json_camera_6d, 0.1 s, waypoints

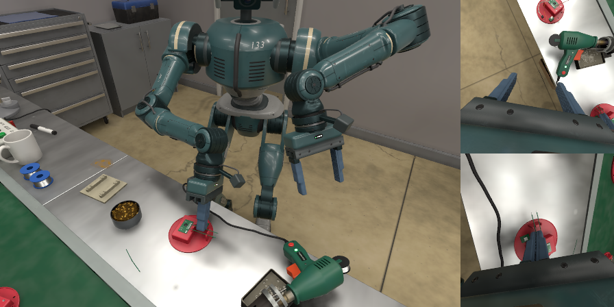R -69 175 651, -12 98 16, -33 11 -94, 0. L 196 62 577, 24 94 23, -94 28 -18, 80. Base. Camera 1310, 0 -80 -59
{"right": {"position": [-0.069, 0.175, 0.651], "rotation": [0.936, 0.166, -0.312, -0.332, 0.110, -0.937], "gripper": 0.000}, "left": {"position": [0.196, 0.062, 0.577], "rotation": [0.236, 0.175, -0.956, -0.942, 0.284, -0.181], "gripper": 0.080}, "base": [0.000, 0.000, 0.000]}

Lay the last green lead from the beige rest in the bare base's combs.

{"right": {"position": [-0.069, 0.175, 0.652], "rotation": [0.936, 0.165, -0.312, -0.332, 0.110, -0.937], "gripper": 0.000}, "left": {"position": [0.196, 0.063, 0.578], "rotation": [0.236, 0.175, -0.956, -0.942, 0.284, -0.181], "gripper": 0.080}, "base": [0.001, 0.001, 0.000]}
